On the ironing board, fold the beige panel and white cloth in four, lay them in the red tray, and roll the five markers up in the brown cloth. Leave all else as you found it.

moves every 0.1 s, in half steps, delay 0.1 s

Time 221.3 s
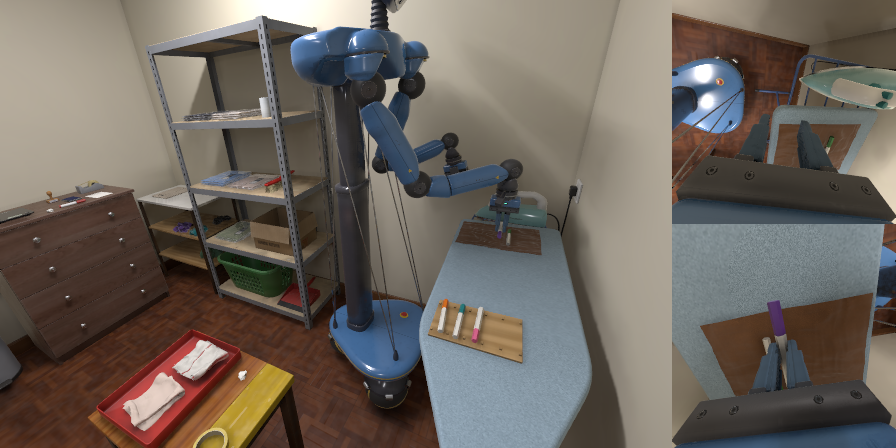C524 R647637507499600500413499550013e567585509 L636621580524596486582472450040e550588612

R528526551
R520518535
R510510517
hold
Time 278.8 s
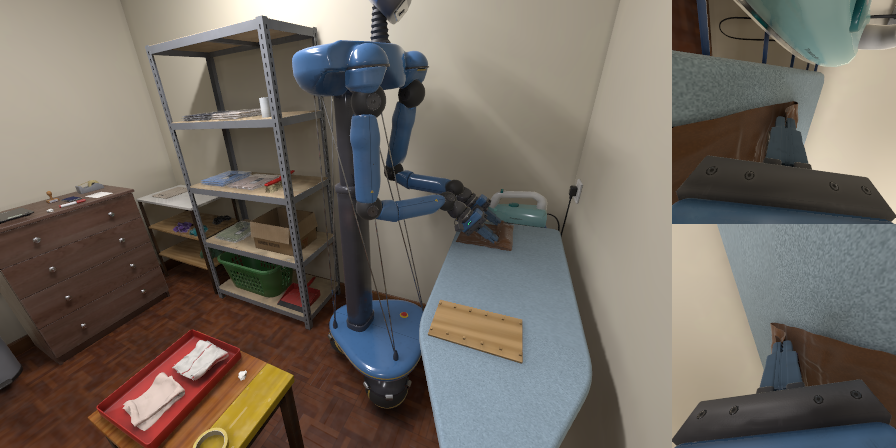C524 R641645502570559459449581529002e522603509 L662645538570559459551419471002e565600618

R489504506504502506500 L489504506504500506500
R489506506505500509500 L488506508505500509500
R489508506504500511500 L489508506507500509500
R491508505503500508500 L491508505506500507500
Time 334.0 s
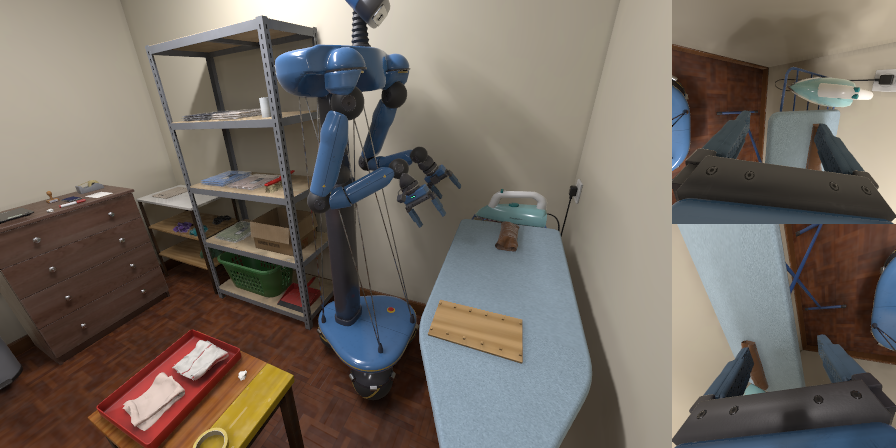C524 R582622507549582472429557541090e477598521 L625622583562578490566441453090e535592646

hold
hold
hold
hold
hold
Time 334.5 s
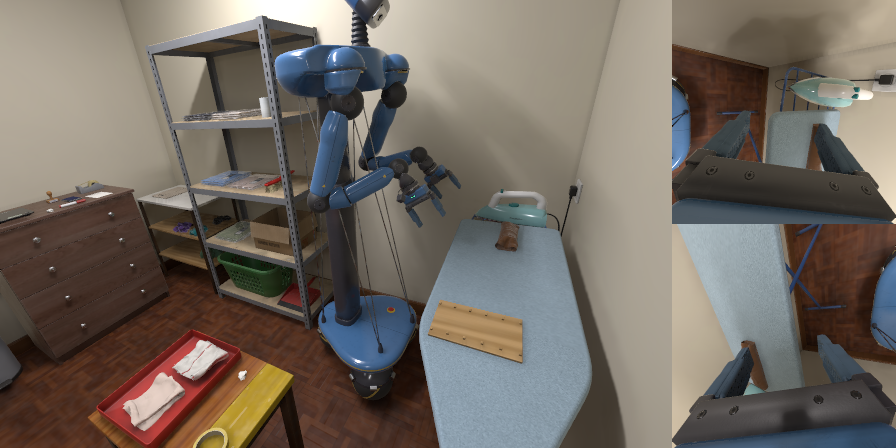C524 R582622507549582472429557541090e477598521 L625622583562578490566441453090e536592646

hold
hold
hold
hold
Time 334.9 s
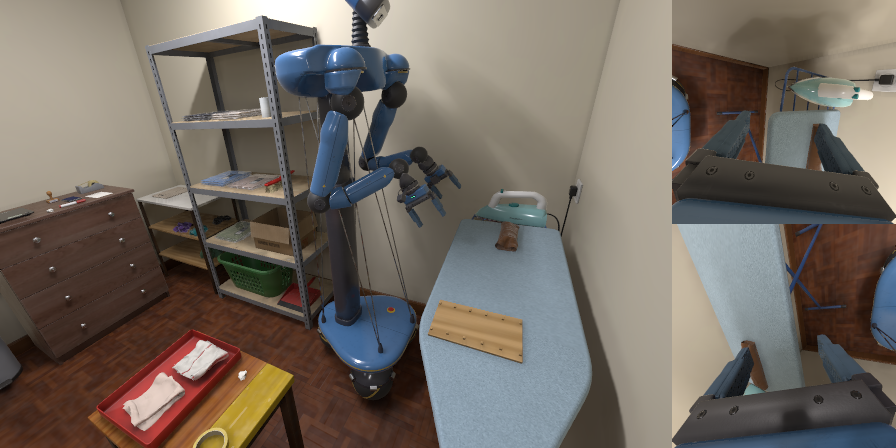C524 R582622507549582472429557541090e477598521 L625622583562578490566441453090e536592646

hold
hold
hold
hold
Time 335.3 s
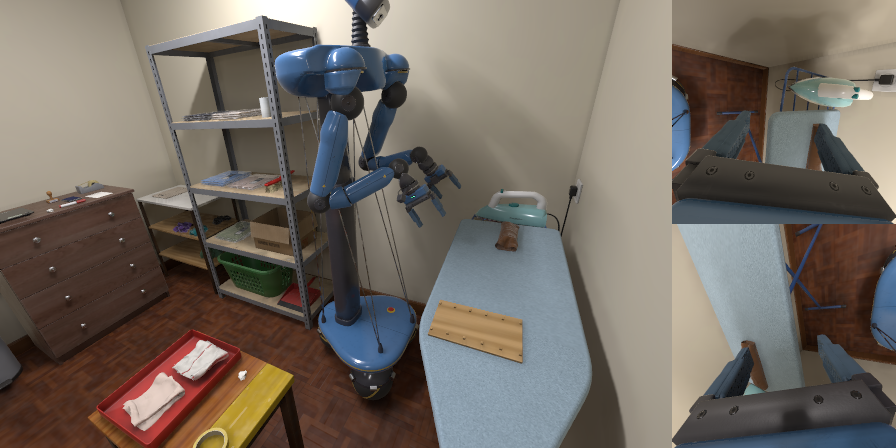C524 R582622507549582472429557541090e477598521 L625622583562578490566441453090e536592646

done
